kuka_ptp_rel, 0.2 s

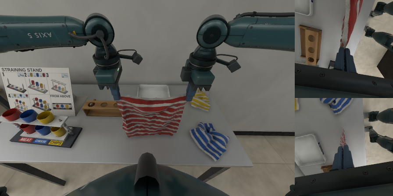R joints 116 41 -103 111 109 -87 -23, 409 -151 305, 0 0 -100, -100 0 0, 2. L joints 113 35 -100 108 -71 88 -19, 412 110 308, 0 -1 -100, -100 0 0, 2. Torso joints 494. Base. Head 0 43. Camera 112 0 577, 73 0 -68, 0 -100 0

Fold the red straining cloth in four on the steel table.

R: PTP_REL {A1 -0.69, A2 0.16, A3 -0.33, A4 0.12, A5 -0.77, A6 0.54, A7 -0.10}
R: GRIP(3.9)
L: PTP_REL {A1 -0.65, A2 0.14, A3 -0.37, A4 0.14, A5 -0.73, A6 -0.53, A7 -0.08}
L: GRIP(4.0)
